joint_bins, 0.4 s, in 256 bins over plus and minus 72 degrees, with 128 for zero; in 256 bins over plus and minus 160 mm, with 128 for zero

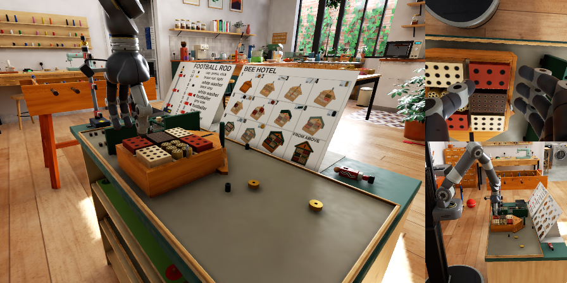R joints 8 35 41 123 -48 40 -34, 452 210 137, 0 3 -100, 11 99 3, 66, tips 0 -46 176, 30 43 178, 0 43 179, -30 44 179. Torso joints 767. Camera 186 -328 309, 67 65 -36, 69 -72 0

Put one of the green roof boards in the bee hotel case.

115 134 128 111 128 139 129 52 128 141 127 128 115 127 128 115 127 128 115 127 128
